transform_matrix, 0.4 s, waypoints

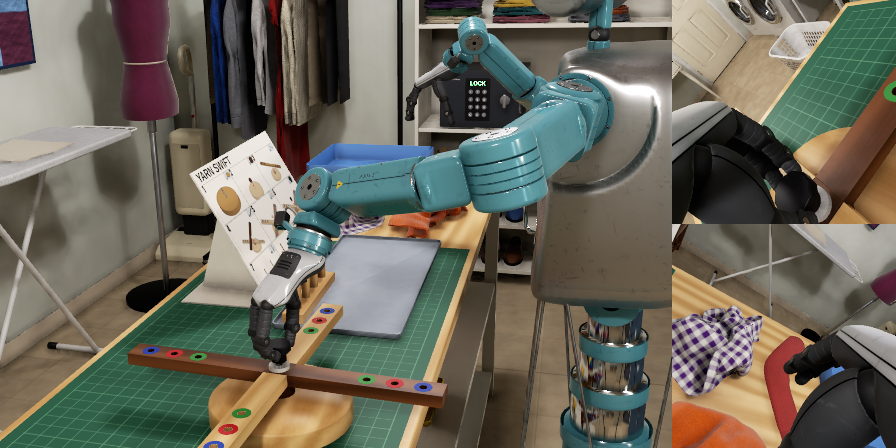R 505 -335 276, 0 0 -100, 98 -20 0, 96, tips 15 -12 123, 21 106 124, 4 106 125. L 368 601 117, 2 -2 -100, -12 -99 2, 28, tips 16 -23 124, 24 -67 126, 6 -66 125. Base. Camera -201 1489 624, 45 -84 -30, -89 -46 -3
right matrix: 0.203 0.979 0.000 0.505 0.979 -0.203 0.004 -0.335 0.004 -0.001 -1.000 0.276; gripper: 0.096; thumb: 0.015 -0.012 0.123; index: 0.021 0.106 0.124; middle: 0.004 0.106 0.125
left matrix: 0.992 -0.123 0.015 0.368 -0.122 -0.992 -0.025 0.601 0.018 0.023 -1.000 0.117; gripper: 0.028; thumb: 0.016 -0.023 0.124; index: 0.024 -0.067 0.126; middle: 0.006 -0.066 0.125
base: 0.000 0.000 0.000

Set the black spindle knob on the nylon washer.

right matrix: 0.203 0.979 0.000 0.505 0.979 -0.203 0.003 -0.335 0.003 -0.001 -1.000 0.276
left matrix: 0.547 -0.837 -0.011 0.368 -0.837 -0.546 -0.040 0.602 0.027 0.031 -0.999 0.116; gripper: 0.013; thumb: 0.018 -0.048 0.117; index: 0.023 -0.054 0.122; middle: 0.006 -0.056 0.122
